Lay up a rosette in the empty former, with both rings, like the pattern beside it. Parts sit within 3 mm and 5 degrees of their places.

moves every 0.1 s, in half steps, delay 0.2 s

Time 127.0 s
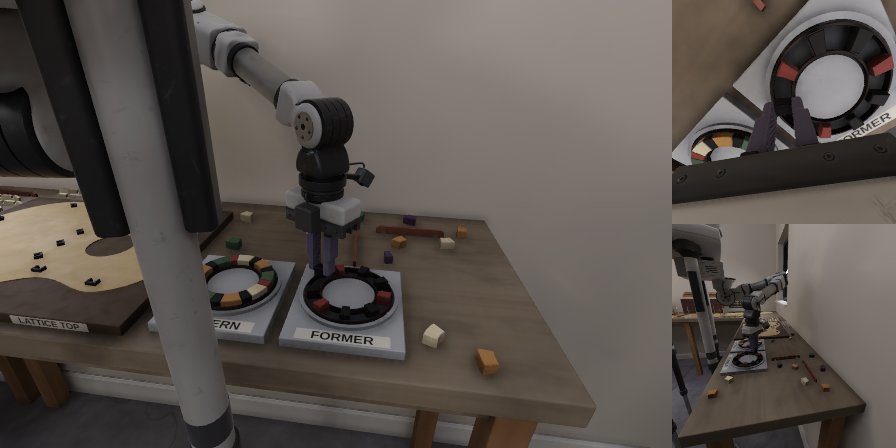C526 R495581370499600500579501439019e431490424

R500504500
R500506500
R500506500
R500506500
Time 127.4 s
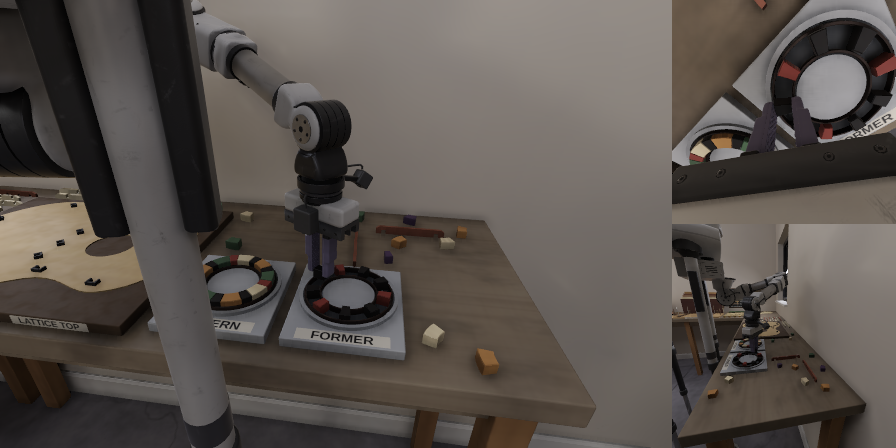C526 R495581370500600500580500439019e431490424

R502508500
R502508500
R500508500
R500506500
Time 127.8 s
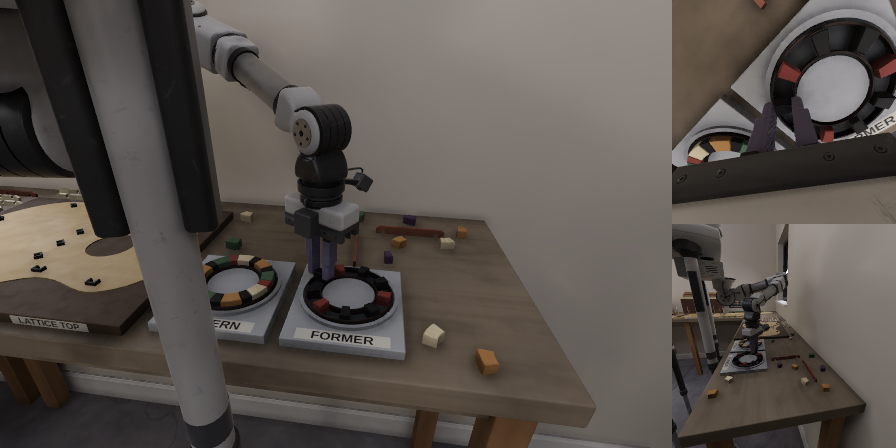C526 R495583370500600500580500439019e431491424

R500504500
hold
hold
R500502500500500500510
hold
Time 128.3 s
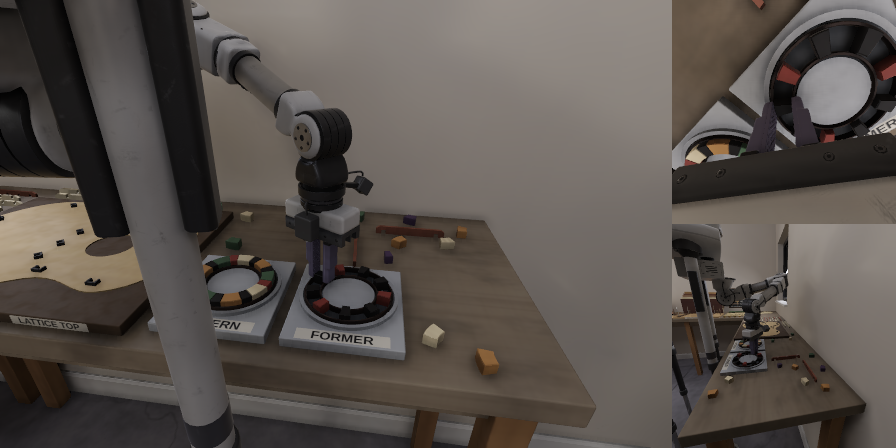C526 R495584370500600500580500439019e432492424

hold
hold
hold
hold
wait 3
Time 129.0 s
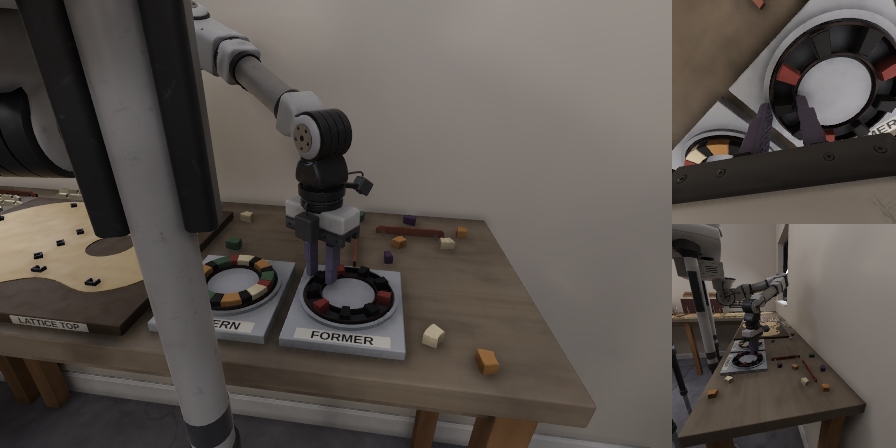C526 R495584370500600500580500439029e432492424

hold
R497482503
R491466508500502500500
R478462523500508500500e447490501
R464468544500516500500e416518508
R445482567500522500500e386524502
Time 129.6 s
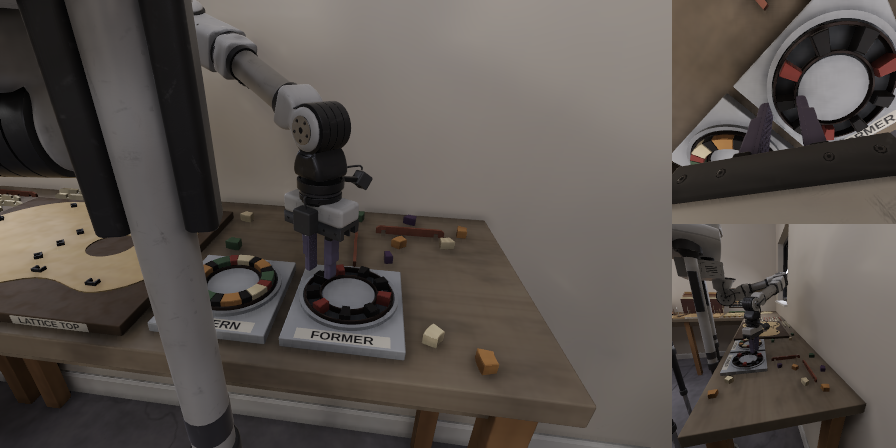C526 R494581370500600500579500439029e430490424

R430496582500524500500
R423500592500526500500
R422500594500528502500
R422500594502530502500
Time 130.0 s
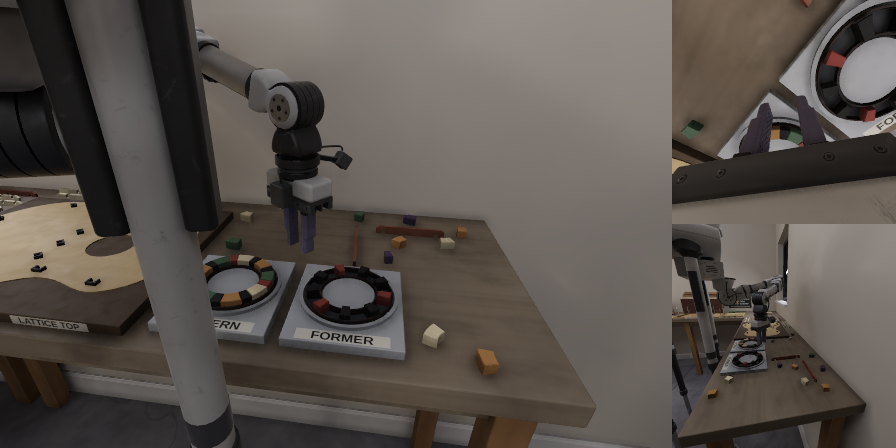C526 R483576383500600500570500428029e407493424

R421500592502530500500
R421500592500528500500
R422500594500528502500
R422500594500530502500
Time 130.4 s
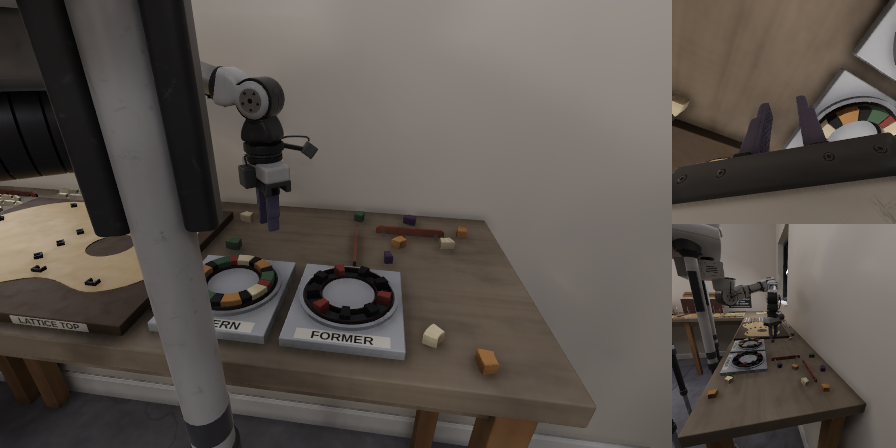C526 R467576403500600500553500415029e380493414

R421500592502530500500
R421500592502528500500
R422500594500528502500
R423500592500528502500
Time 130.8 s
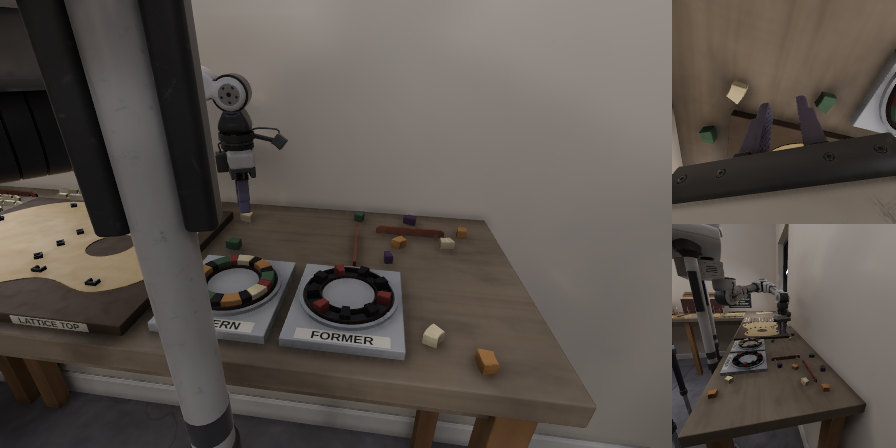C526 R450576423500600500534500406029e364495403

R428502587502528500500
R440514572502524500500
R454528555502518502500
R474532532500512502500
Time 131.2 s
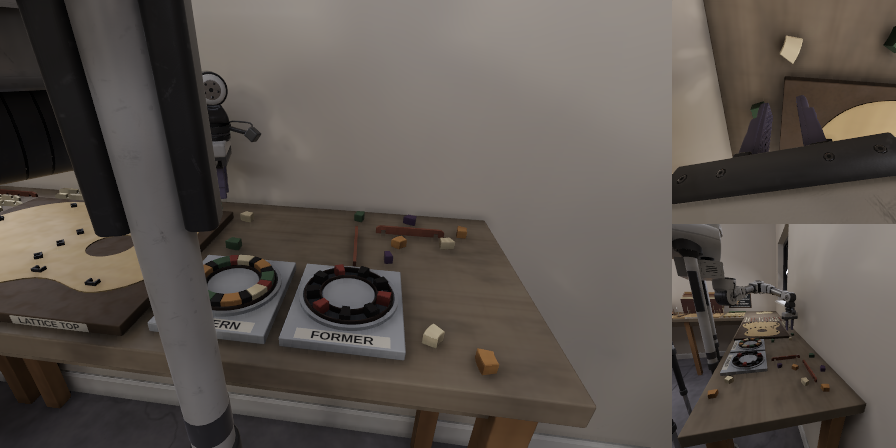C526 R433577442500600500514500401029e357498397

R491528514
R499516504
hold
R500500500
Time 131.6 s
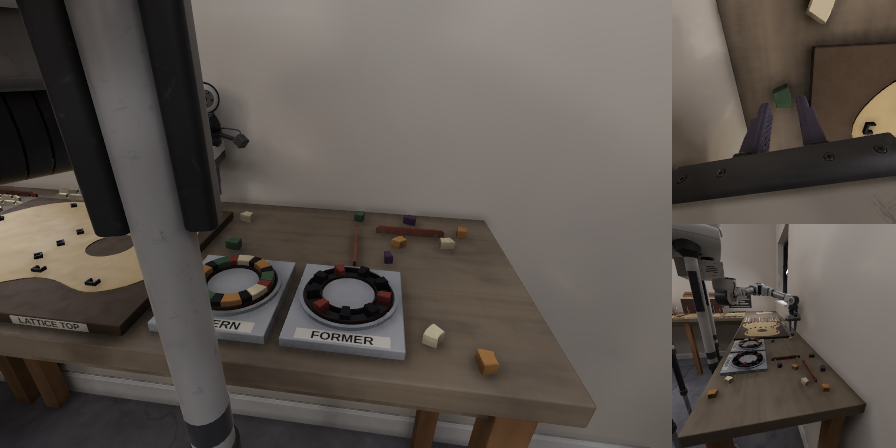C526 R426583450500600500505500400029e357503398

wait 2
R500506500502502500500
R500514500502504500500
R500522500500504500500
R500524500500504500470
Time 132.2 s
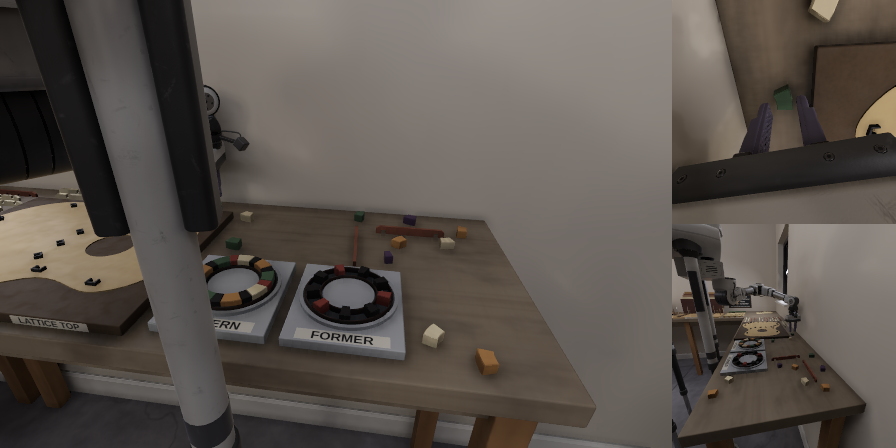C526 R426584450500600501504501400029e356503398

R500516500
R500508500
R500502500
hold
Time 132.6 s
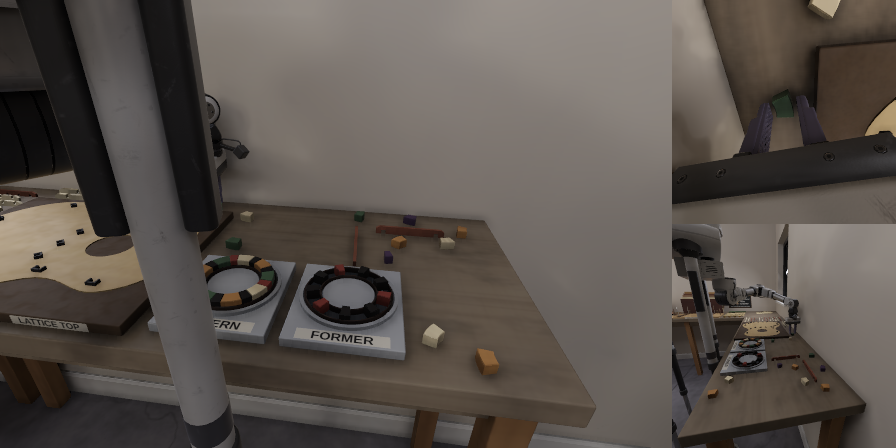C526 R426588450500600501502501400027e357505398

hold
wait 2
R502484498
R505464495500504500500
R517446482500520500500
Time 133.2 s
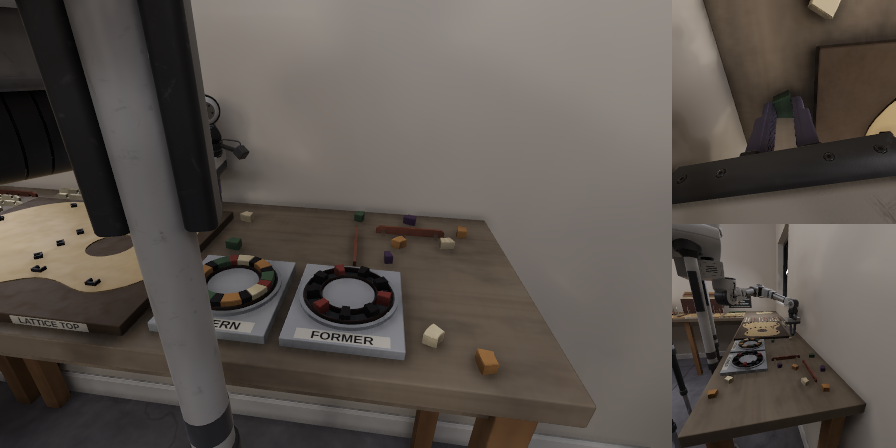C526 R426588450500600501502501400020e357505398

R533440464500538500500
R553456442500558500500
R570482424500572500500
R580496414498582500500
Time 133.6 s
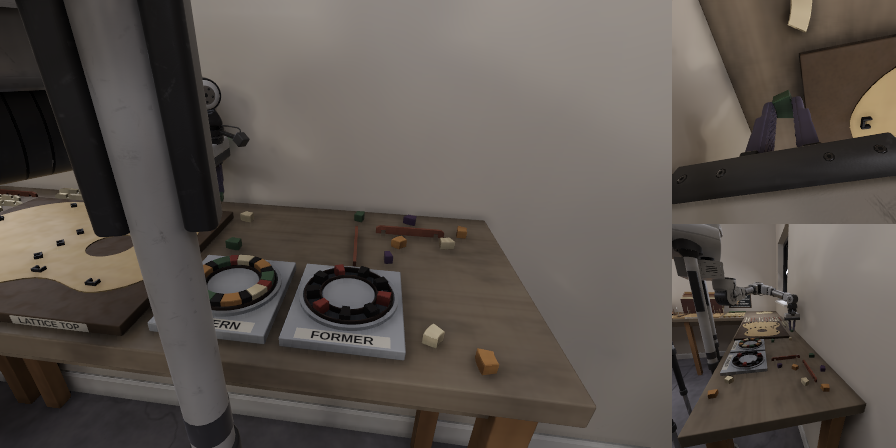C526 R430578446500600501487501401020e357500397

R583500411498586500500
R583502409500586500500
R585502408500584500500
R585500408500584500500
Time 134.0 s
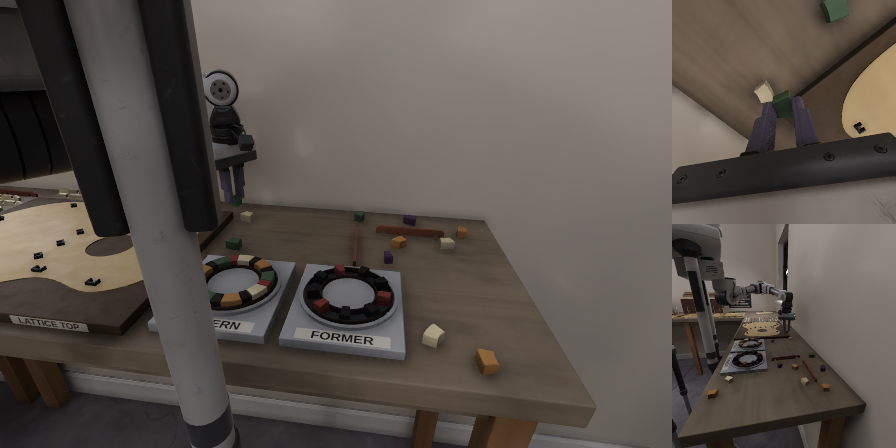C526 R446575429500600501435501424020e362499402

R585500408500586500500
R583500409498586500500
R583500409498584500500
R585500408500584500500
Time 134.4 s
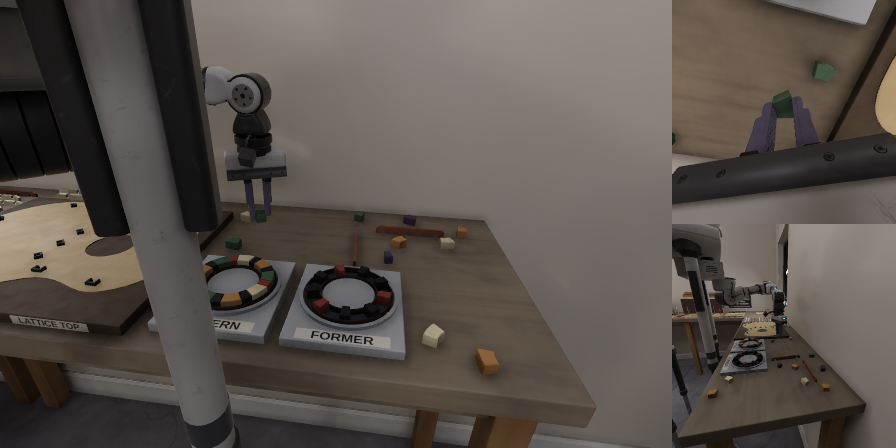C526 R464576409501600501402501478020e376499413

R585500408500586500500
R581500411500586498500
R578500416498582498500
R565502429498568500500
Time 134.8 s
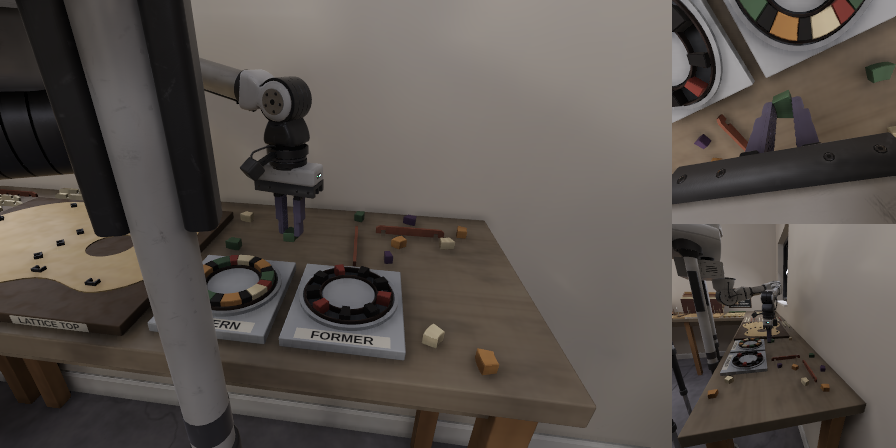C526 R483576390500600500409500541020e401500424

R548504447500552500500
R528512469500532498500
R512518487500514498500
R503512497500504500500
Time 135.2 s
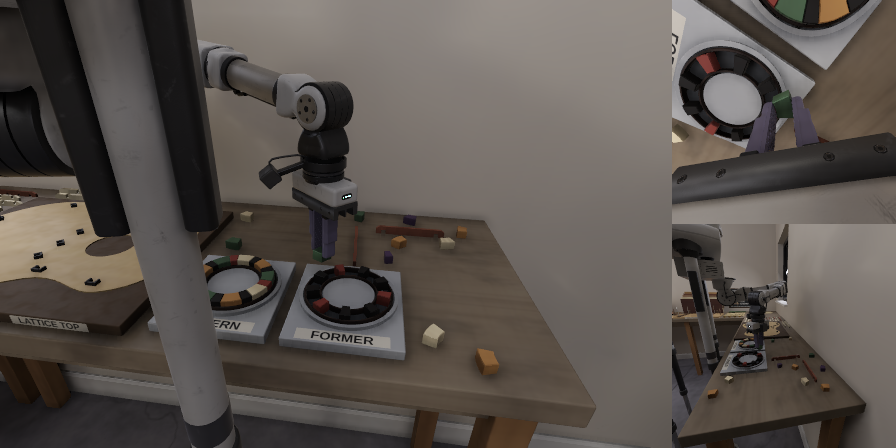C526 R496576375500600500441500581020e425502427

hold
R500500500
hold
hold
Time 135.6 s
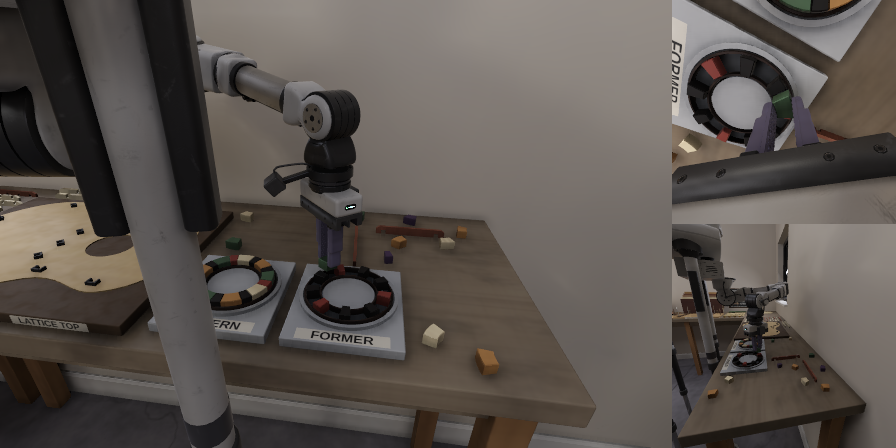C526 R498578373500600500447500585020e428504427

R500502500
R502504502
R502508502
R500508500
R500508498
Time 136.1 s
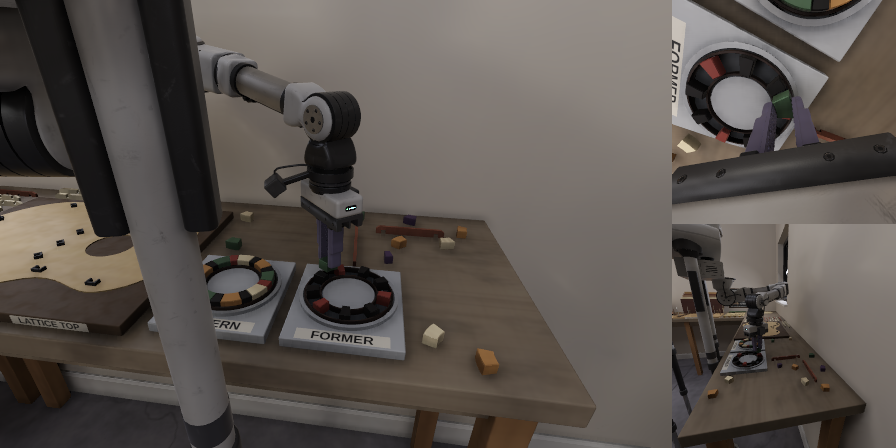C526 R498579373500600500447500585020e428504427

R502508498
R502506498
R502504498
R500506500
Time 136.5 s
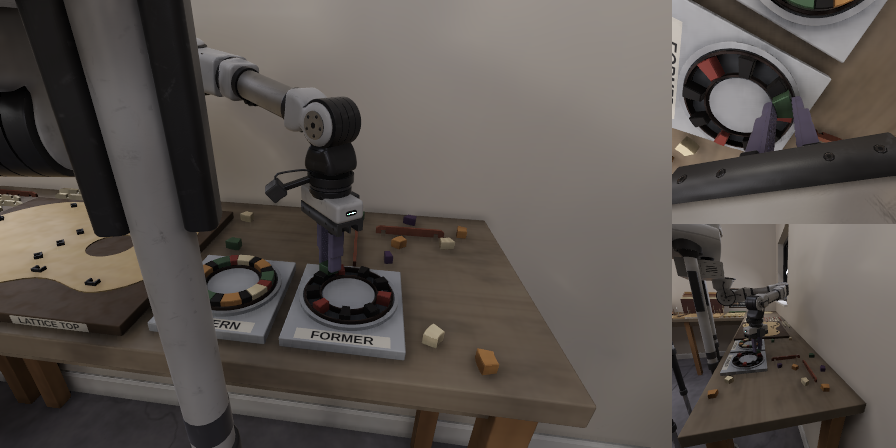C526 R499581373500600500447500585020e429505428

R500506500
R500506500
R500506500
R500508500e498512502
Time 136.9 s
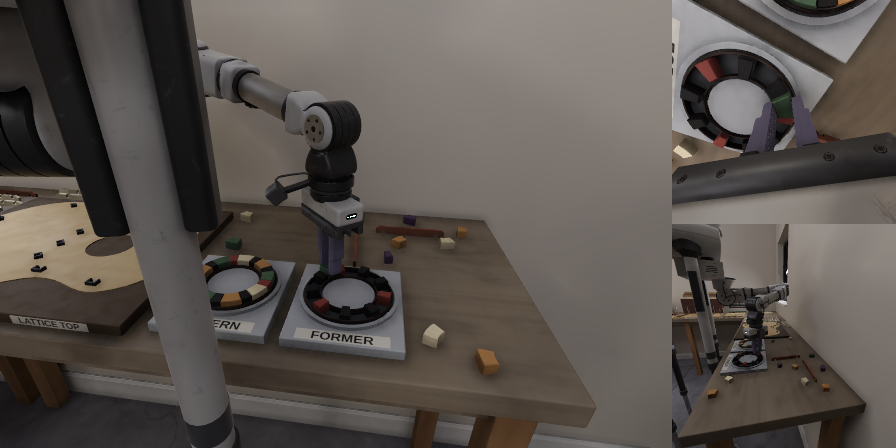C526 R499582373500600499447501585020e429505428

R500508500
R500508500
R500506500
R500504500
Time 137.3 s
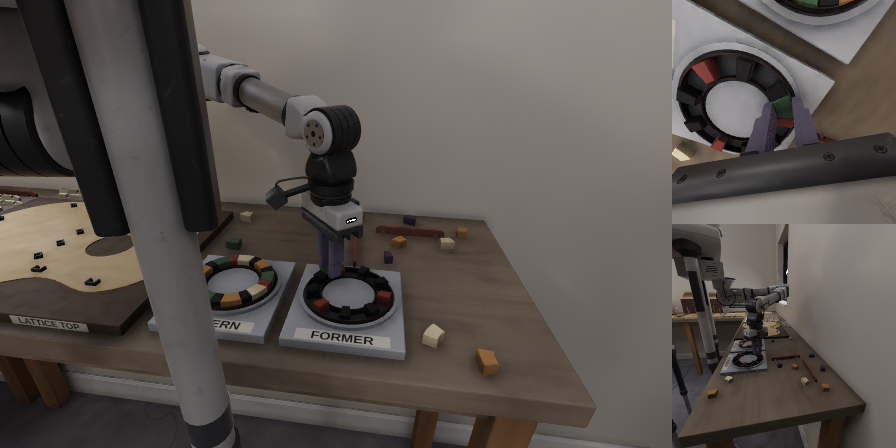C526 R499584373500600500447500585020e429507428

hold
hold
R500504500500500500510
R500504500500500500509
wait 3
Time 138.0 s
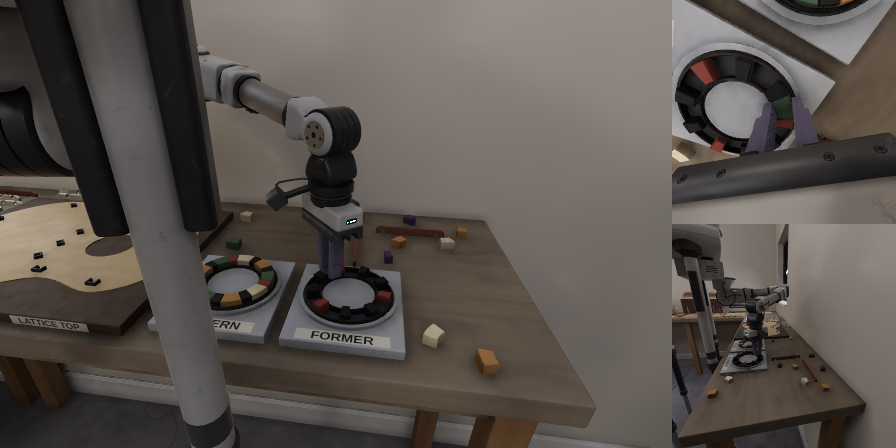C526 R499584373500600499447501585020e429507428

hold
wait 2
R504482501500498500500
R511466506500496500500
R531462520500492500500
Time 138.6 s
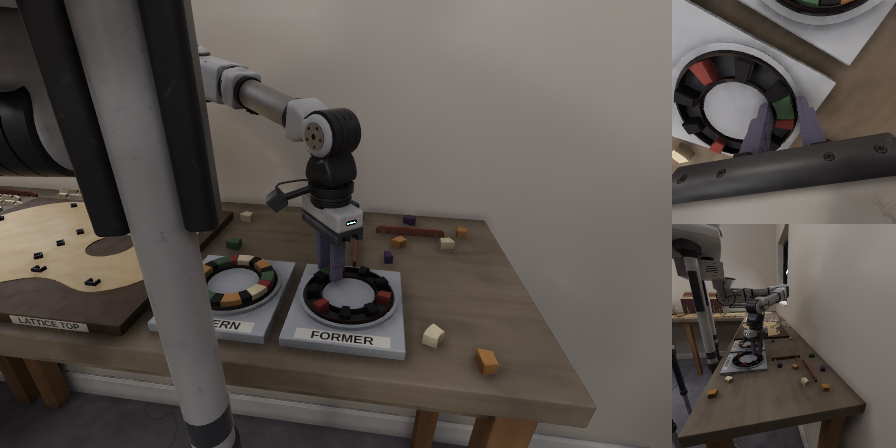C526 R499584373500600499447501585029e429508428

R553468536500486500500
R579480553500478500500
R598492565500474500500
R610500573500472500500
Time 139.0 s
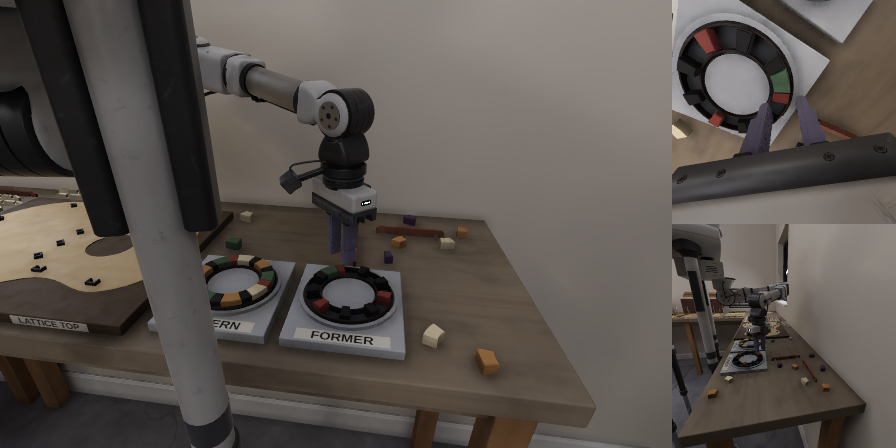C526 R505577377500600500441500581029e431504427

R612502576500470498500
R612500576500470498500
R612500576502472498500
R612500574502472500500
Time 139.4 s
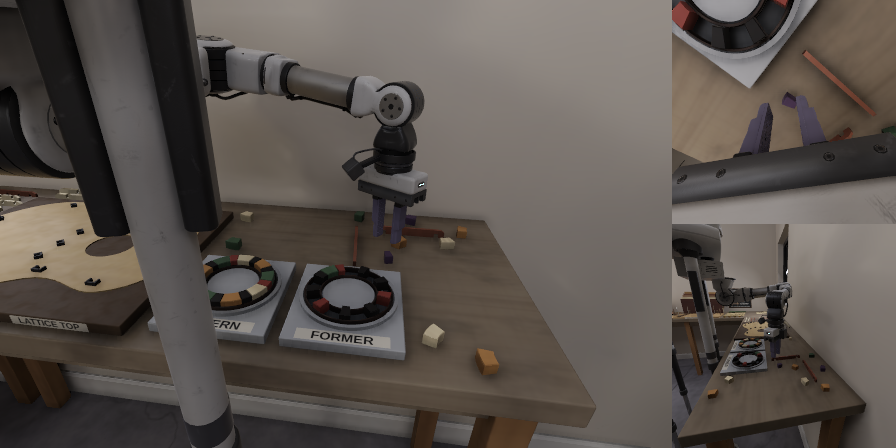C526 R527576392500600499426500567029e444506425

R612500574502470500500
R612502574502470498500
R605504572502472498500
R586518559500476498500
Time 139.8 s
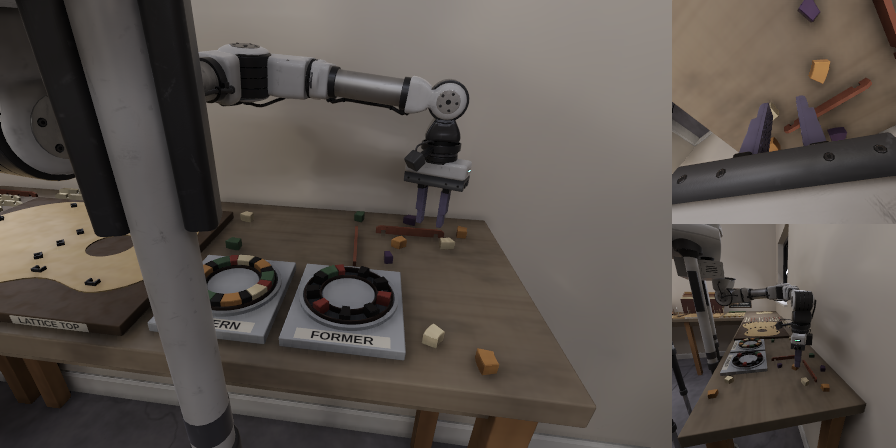C526 R551576408499600499413500550029e462509419

R567534545502482498500
R541538528502490500500
R517530513502496500500
R505518505
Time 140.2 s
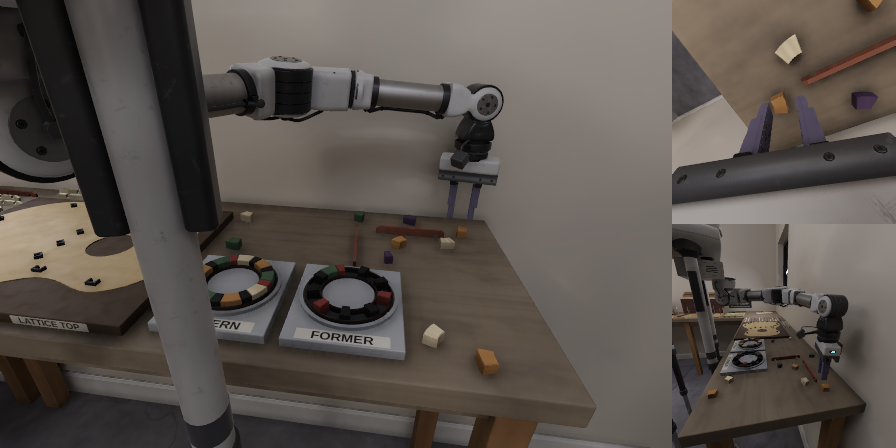C526 R569580421500600499406500534029e480514408

hold
hold
hold
R500506500
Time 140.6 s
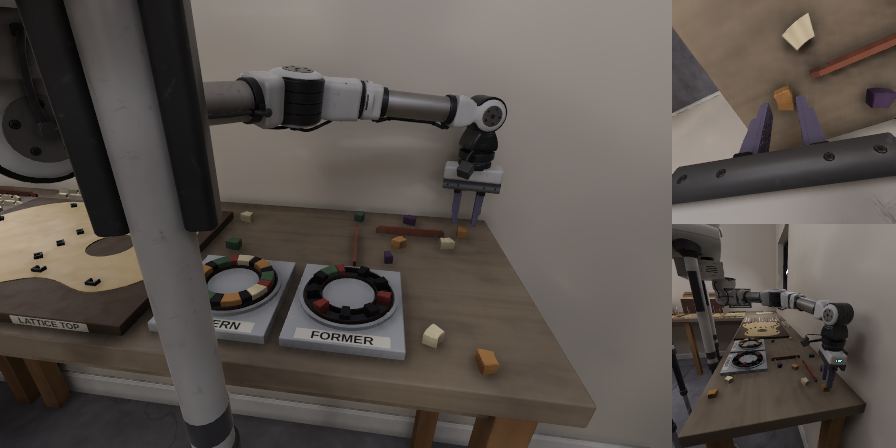C526 R572584423500600499405500532029e484517405

R500514500
R500522500502502500500
R500524500502504500471
R500516500
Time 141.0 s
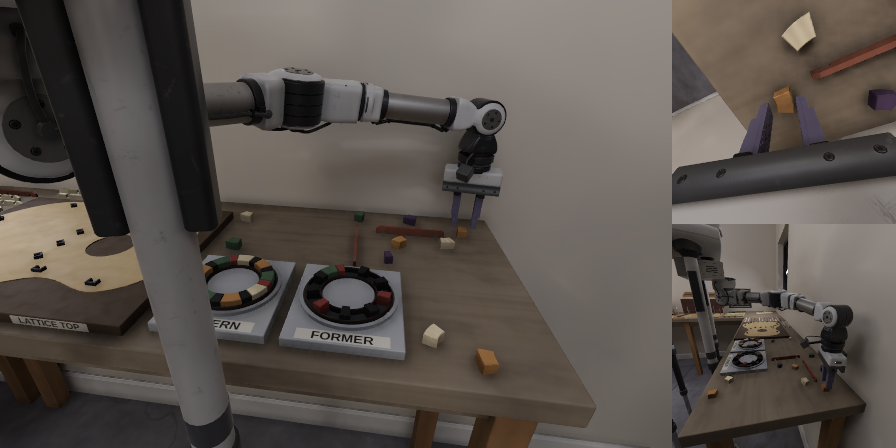C526 R572586423500600500405500532029e484517405

R500508500
hold
hold
hold
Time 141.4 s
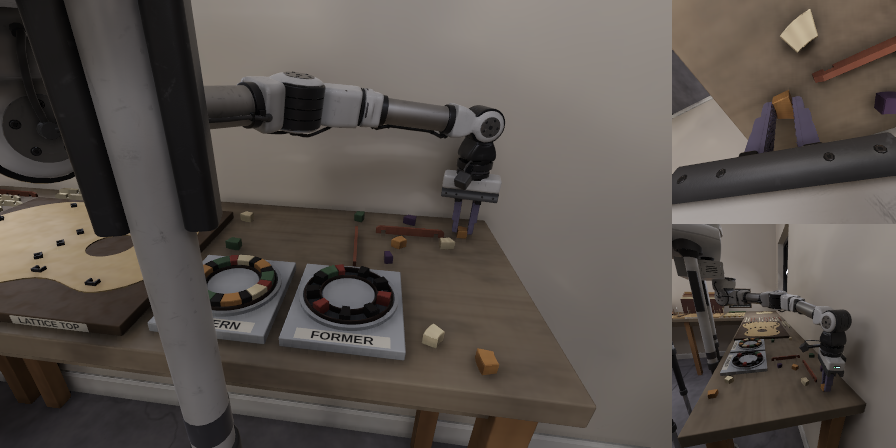C526 R572589423500600500406500534021e484519405

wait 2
R498484500
R493464497
R478442484
R459436470
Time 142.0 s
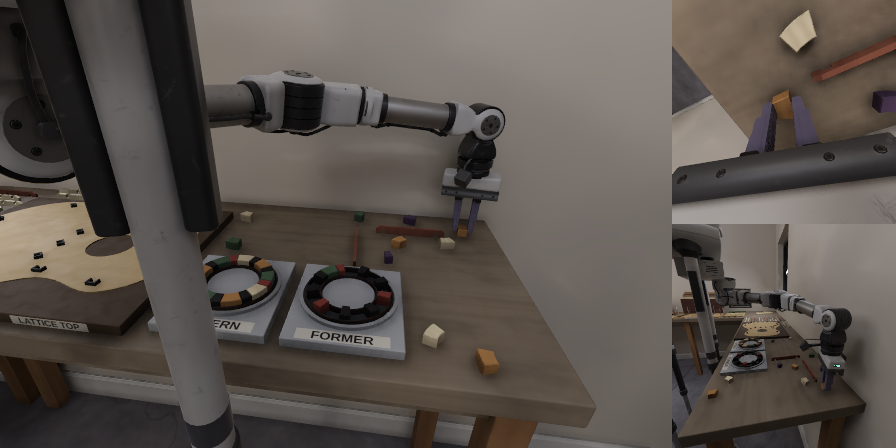C526 R571587423500600501406500534020e483518406

R433454453
R409480438498498502500
R397494428
R392500425
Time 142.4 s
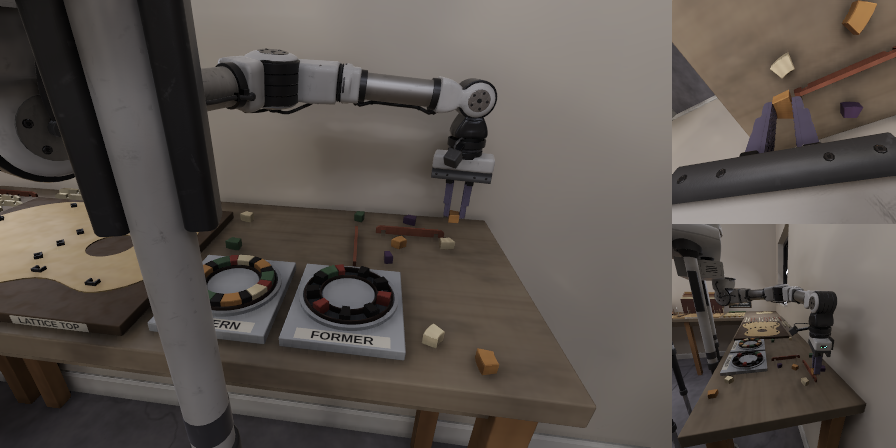C526 R561576415501600501406500534020e473510413

R392502423498498500500
R391502421
R391502421498498502500
R392502423
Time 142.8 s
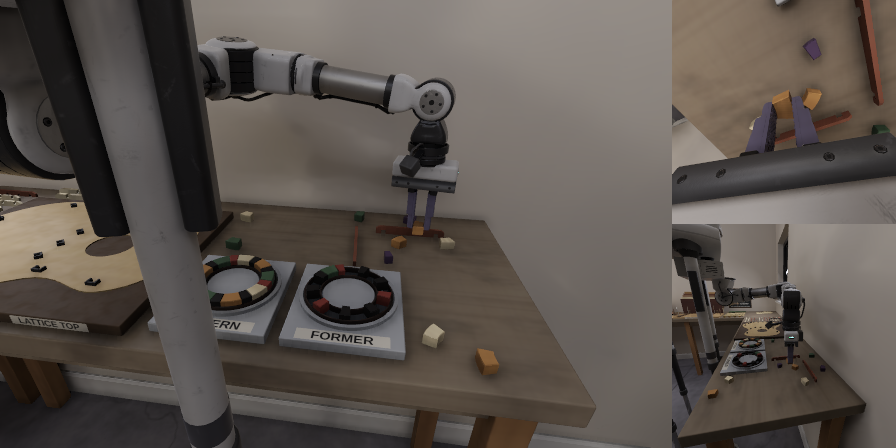C526 R538576399501600501405501533020e454506422

R390502423
R390502423
R394500422498498500500
R401502427
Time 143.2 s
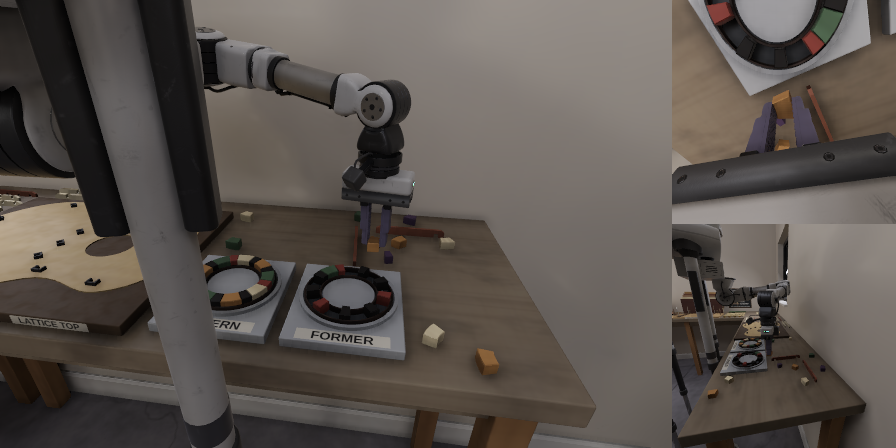C526 R515576382501600501405500532020e439502426

R416504440498498502500
R437506454
R464514473
R483518487
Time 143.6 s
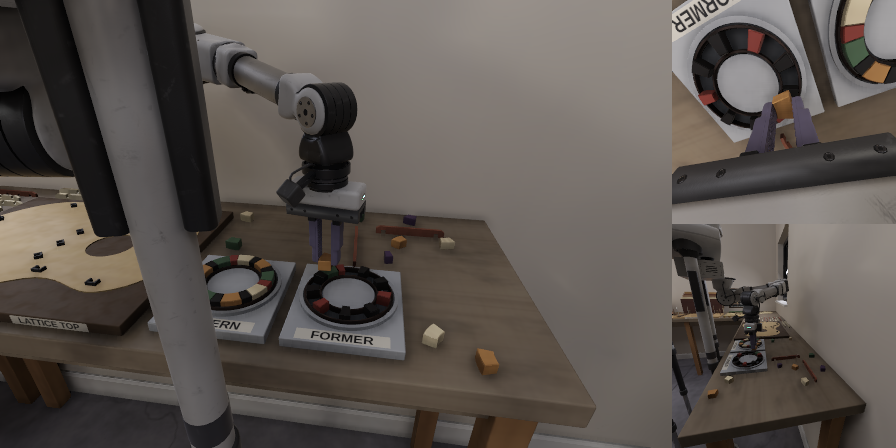C526 R495576368501600500405500531020e430500427

R495514497500500500500
hold
hold
hold
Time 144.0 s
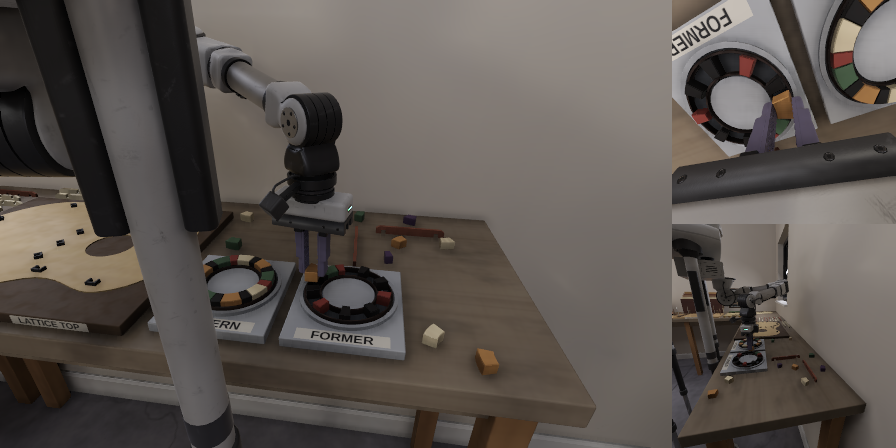C526 R492579365500600500405500531020e429500427

hold
R500502500
R500506500
R500508500
R502508500
R503508497
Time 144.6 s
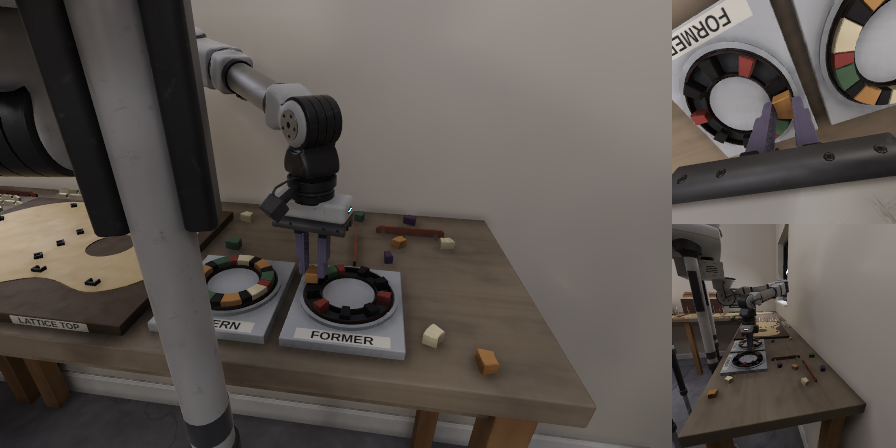C526 R492580365500600500405500531020e429501427

R503506497
R502506500
hold
R500506500e500510502
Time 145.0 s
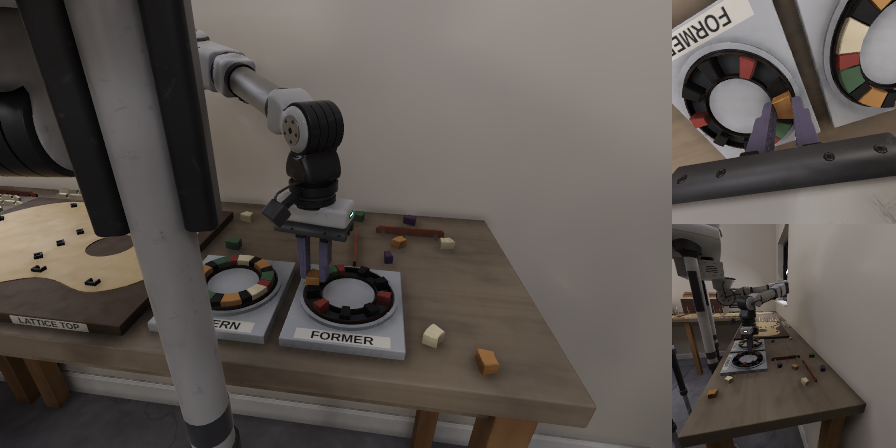C526 R493581365500600500405500531020e430502427

R500506500
R500508500
R500508500
R502508500
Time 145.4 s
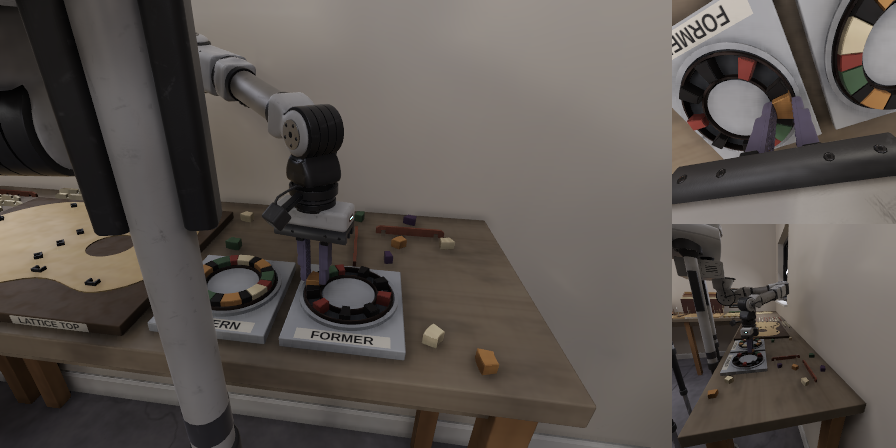C526 R493582365500600500405500531020e430503427

R502506502
R500506502
hold
hold
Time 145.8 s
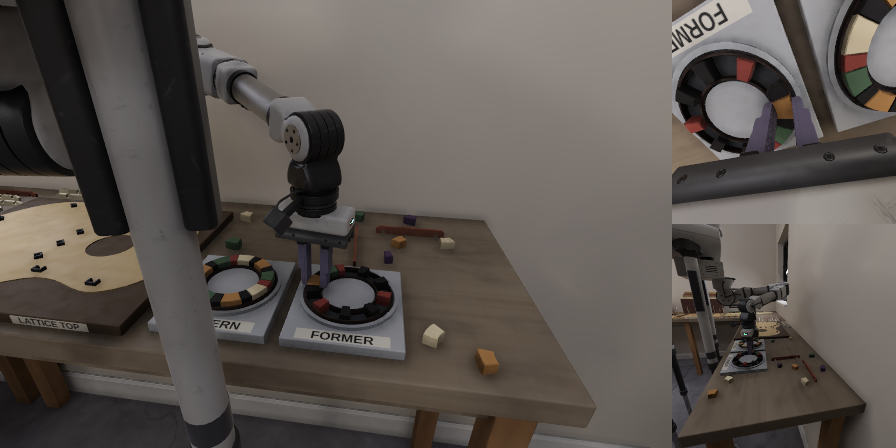C526 R493584365500600500405500531020e431504427

R500502500500500502510
R500502500500500502509
hold
hold
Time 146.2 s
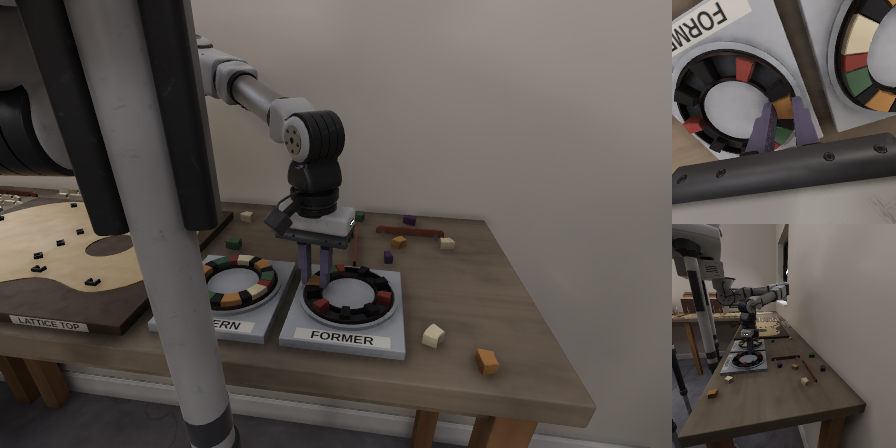C526 R493584365500600500405500531020e431504427

hold
hold
R498482502500498500500
R494466509500494500500
R482462528500482500500
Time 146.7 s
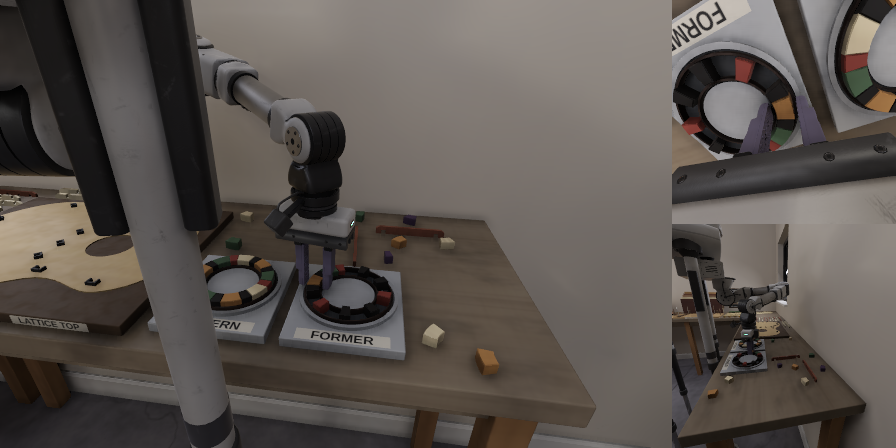C526 R493584365500600500405500531029e431504427

R468468552500468500500
R453480577500456500500
R441492596500446500500
R435500608500440500500
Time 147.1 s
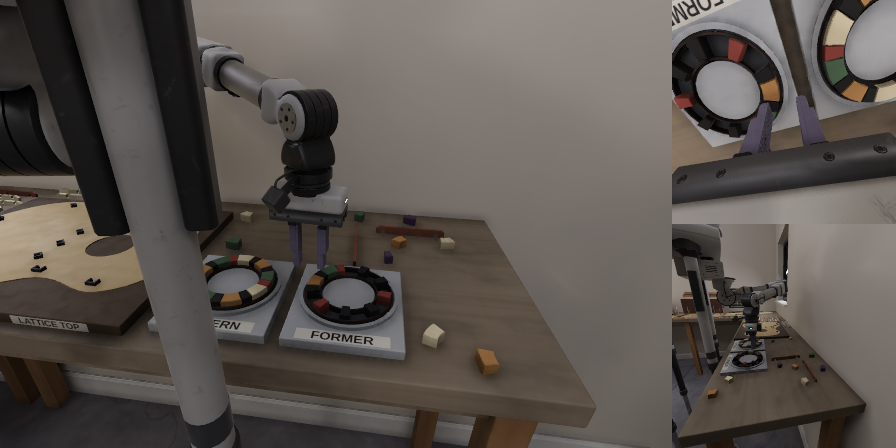C526 R489577371500600500402500518029e421500427

R433502610500438500500
R433500610500438500500
R434500612500440500500
R434500612500440500500
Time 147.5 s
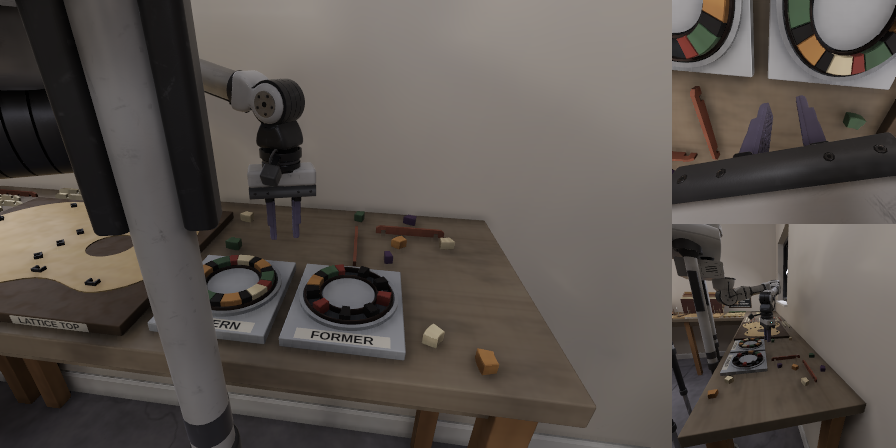C526 R476576393500600500403500475029e392498421

R434500612502440500500
R435500610502440502500
R438502603500442502500
R448516585500450500500
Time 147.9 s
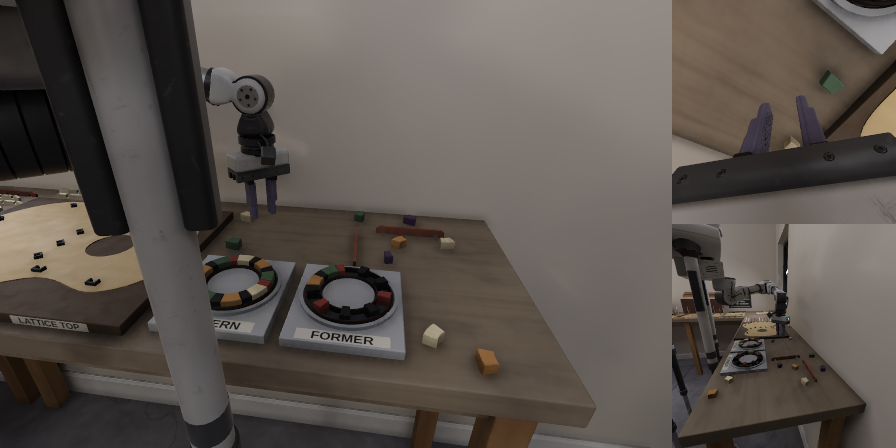C526 R461576417501600500424500435029e373498411

R462530563500462500500
R477532538502478500500
R492528518502490500500
R497516505
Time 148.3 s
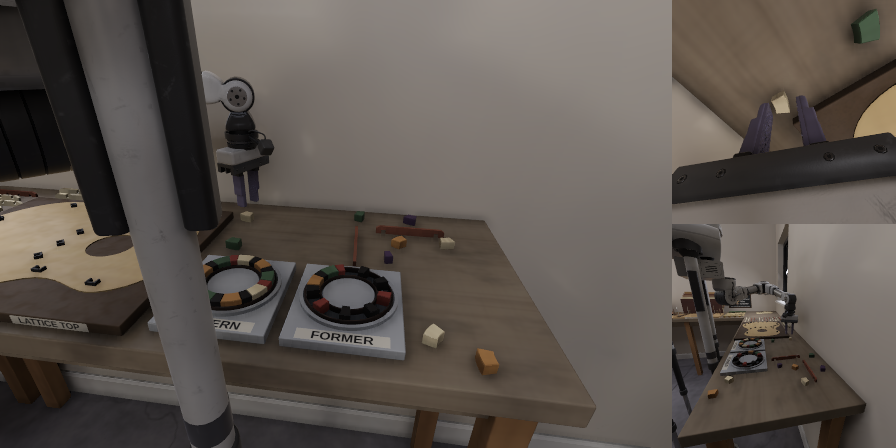C526 R450580435500600499452499412029e367500407

hold
hold
hold
hold
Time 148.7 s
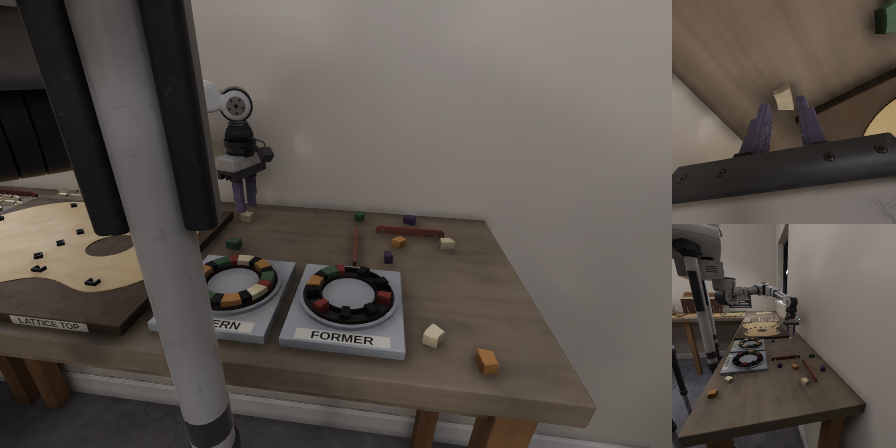C526 R449583437500600500456500410029e367502407

R502506500
R502514500500500502500
R500522500
R500524500500500500471
R500516500
